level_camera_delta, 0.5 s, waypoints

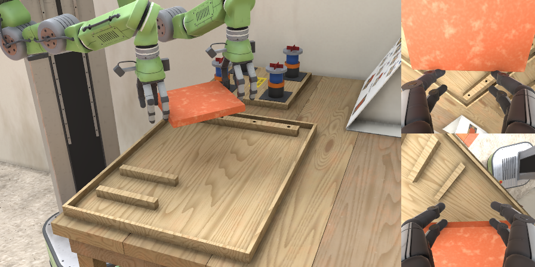R -152 538 1200, 1 100 1, -33 -1 94, 84, tips 18 -50 147, 18 50 146, -18 50 147, -18 -51 147. L 81 527 1282, 0 100 0, -33 0 94, 85, tips 18 50 147, 18 -51 147, -18 -50 147, -18 50 147. Base. Camera 1515, -2 46 89, 100 5 0

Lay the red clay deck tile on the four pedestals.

R513490507501502497501t500499500i500500500m500497499r500495499 L486499493498502504502t503504499i500503500m500500500r500500500 B499502515
